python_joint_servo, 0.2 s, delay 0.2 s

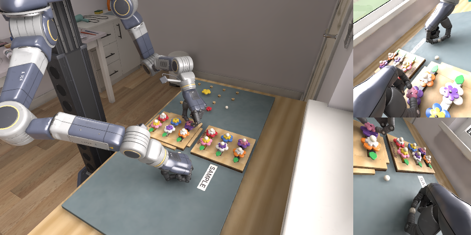R joints 52 59 -94 71 82 -44 -33, 558 -205 11, 0 1 -100, 70 71 0, 3, tips 17 33 106, 18 59 108, 7 43 74, -10 40 66, -21 39 59. L joints 27 21 -54 94 25 -67 6, 487 23 48, -6 -17 -98, -89 45 -3, 11, tips 16 -29 106, 18 -64 108, 6 -45 63, -10 -43 56, -22 -42 51. Torso joints 568. Base. Camera 798 -617 614, -40 69 -60, 88 48 -3
right.servo_j([0.916, 1.037, -1.644, 1.237, 1.423, -0.761, -0.569])
right.gripper.move(0.003)
right.move_thumb(0.017, 0.033, 0.106)
right.move_index(0.018, 0.059, 0.108)
right.move_middle(0.007, 0.043, 0.074)
right.move_ring(-0.010, 0.040, 0.066)
right.move_little(-0.021, 0.039, 0.059)
left.servo_j([0.478, 0.367, -0.939, 1.643, 0.430, -1.166, 0.097])
left.gripper.move(0.011)
left.move_thumb(0.016, -0.029, 0.106)
left.move_index(0.018, -0.064, 0.108)
left.move_middle(0.006, -0.045, 0.063)
left.move_ring(-0.010, -0.043, 0.056)
left.move_little(-0.022, -0.042, 0.051)
torso.move(0.568)
base.move(0.000, 0.000, 0.000)

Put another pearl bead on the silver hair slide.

right.servo_j([0.915, 1.038, -1.645, 1.236, 1.421, -0.763, -0.568])
right.gripper.move(0.000)
right.move_thumb(0.018, 0.037, 0.105)
right.move_index(0.019, 0.053, 0.106)
right.move_middle(0.007, 0.043, 0.070)
right.move_ring(-0.010, 0.040, 0.062)
right.move_little(-0.020, 0.040, 0.056)
left.servo_j([0.480, 0.360, -0.939, 1.633, 0.428, -1.153, 0.089])
left.gripper.move(0.000)
left.move_thumb(0.016, -0.031, 0.104)
left.move_index(0.019, -0.058, 0.106)
left.move_middle(0.006, -0.044, 0.063)
left.move_ring(-0.011, -0.042, 0.056)
left.move_little(-0.021, -0.041, 0.051)
